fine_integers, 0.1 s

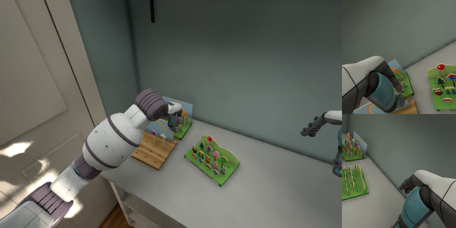R 546 -391 323, 0 0 -100, 100 0 0, 119, tips 21 -14 152, 30 130 154, 6 130 155. L 735 62 196, 14 -5 -99, -95 28 -15, 3, tips 22 -41 153, 24 -75 155, 8 -54 92. Base. Head 7 37. Camera 187 11 685, 79 10 -61, 13 -99 0
54621,-39107,32304,-22209,-22207,-36,11900,2126,-1354,15192,2996,12956,15361,572,13025,15452,73510,6212,19550,-18195,24492,-1914,277,2182,-4106,15288,2374,-7460,15514,810,-5386,9248,0,0,0,1274,6521

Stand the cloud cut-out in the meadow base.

54603,-39102,32299,-22217,-22214,5,11900,2125,-1353,15192,2996,12954,15362,572,13023,15453,73245,10831,19753,-18860,23837,-1932,219,2200,-4113,15290,2358,-7451,15513,805,-5367,9242,3,5,1,1273,6521
